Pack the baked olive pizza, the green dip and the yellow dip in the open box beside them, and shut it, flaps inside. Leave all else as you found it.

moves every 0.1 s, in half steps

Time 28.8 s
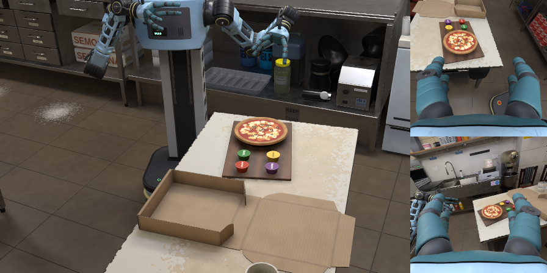C531 R465639701588507453452517414112t519434631i519566631m481566631r481434631e378701735 L562686711455550426412487546111t519566631i519434631m481434631r481566631e554708799

R498498504 L498498501
B501499502
B504496506
R498500501 B507492511
L496498501 B511487517
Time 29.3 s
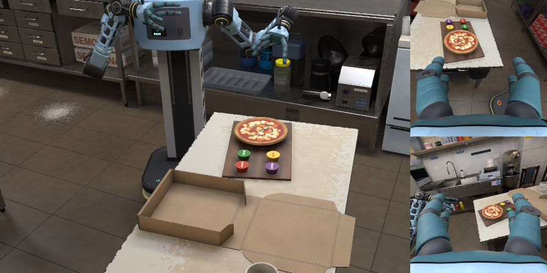C531 R465639700589507454454517413112t519434631i519566631m481566631r481434631e377701732 L562687711456550425411487544111t519566631i519434631m481434631r481566631e552708800

B516483524
B520479530
B523475535
R497500499 B527471540
B531468546
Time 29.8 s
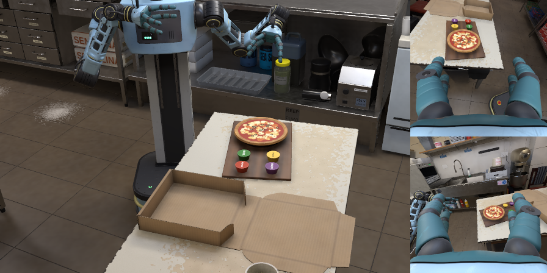C531 R462639690594507466465517408112t519434631i519566631m481566631r481434631e372701714 L557686714466550420406487533111t519566631i519434631m481434631r481566631e538708800

B534465551
B537462556
B540459560
B543456563
B546454567
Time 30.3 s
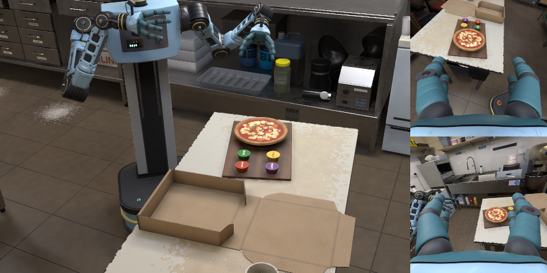C531 R461639674599507486485517402112t519434631i519566631m481566631r481434631e368701679 L549686717483550415402487512111t519566631i519434631m481434631r481566631e513708798

B548452570
B550450573
B551449575
B553448578
B554447579
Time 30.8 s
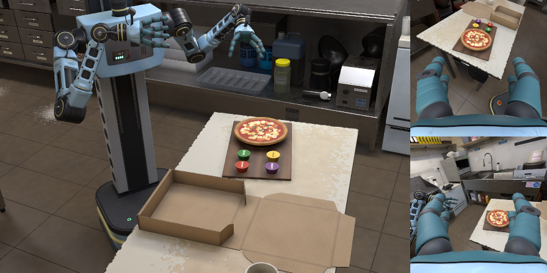C531 R465639654599507514512517402112t519434631i519566631m481566631r481434631e374701635 L538686719507550413402487485111t519566631i519434631m481434631r481566631e483708787

B555446580
B556446580
B556445580
B555446580
B554447580
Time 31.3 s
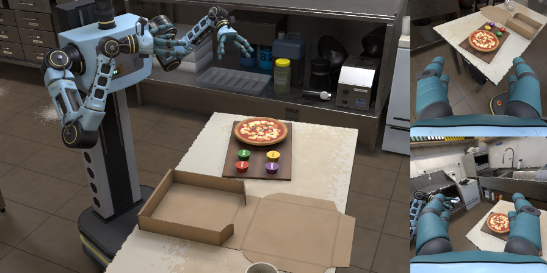C531 R476639633591507541540517410112t519434631i519566631m481566631r481434631e394701589 L527686717531550419410487457111t519566631i519434631m481434631r481566631e454708767

L498500501 B553447578
B552448576
B551450574
B549452571
B546453568
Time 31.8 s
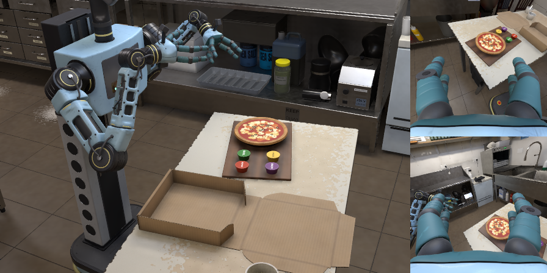C531 R490639618576507564562517424112t519434631i519566631m481566631r481434631e423701554 L517686713552550430425487435111t519566631i519434631m481434631r481566631e433708741

B544455565
B541458561
B538461557
B535464552
B532467547
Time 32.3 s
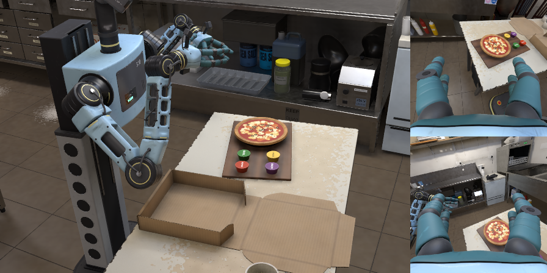C531 R504639610561507579577517438112t519434631i519566631m481566631r481434631e453701532 L510686708565550443440487421111t519566631i519434631m481434631r481566631e422708717

B528471542
B524474537
B521478532
B517482526
B513486520
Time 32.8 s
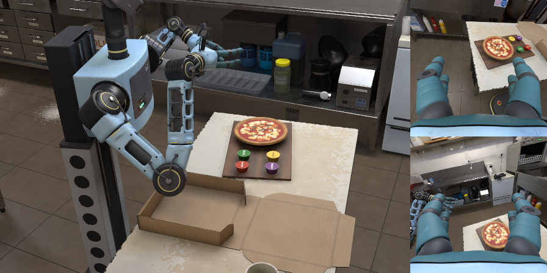C531 R512639606552507585584517448112t519434631i519566631m481566631r481434631e473701522 L507686704571550451450487414111t519566631i519434631m481434631r481566631e418708701

B509490513
B505494507
hold
hold
hold
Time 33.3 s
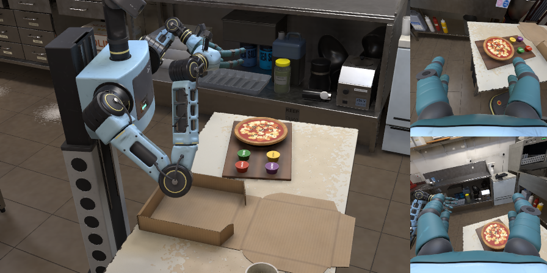C531 R513639606550507586585517449112t519434631i519566631m481566631r481434631e477701520 L507686704572550452452487413111t519566631i519434631m481434631r481566631e418708698

hold
hold
hold
hold
R503508501499502506500t500504500i500496500m500496500r500504500 L503500491501500504500t500495500i500505500m500505500r500495500
R508518502494504513500t500512500i500488500m500488500r500512500 L512502482499498510500t500488500i500512500m500512500r500488500
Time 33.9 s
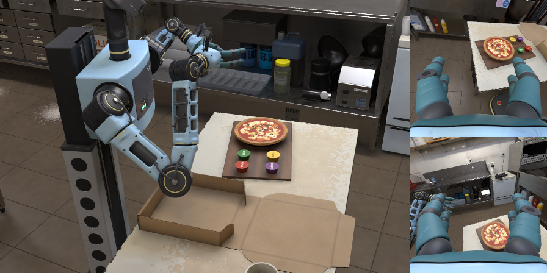C531 R514640606550508586584517449112t519435631i519565631m481565631r481435631e477701520 L507687704572550452452487413111t519565631i519435631m481435631r481565631e418708698

R519536507490510528500t500512500 L529504467501498521500t500488500i500512500m500512500r500488500
R528552510486514540500t500511500i500489500m500489500r500511500 L543504453501496531500t500489500i500511500m500511500r500489500
R539570515482518553500t500511500i500490500m500490500r500510500 L557506437502496539500t500489500i500511500m500511500r500489500
R548582519478520562500t500511500i500489500m500489500r500511500 L566508426502494547500t500489500i500511500m500511500r500489500
R554588520476522566500t500509500i500489500m500489500r500511500 L571510418501494549500t500491500i500511500m500511500r500489500
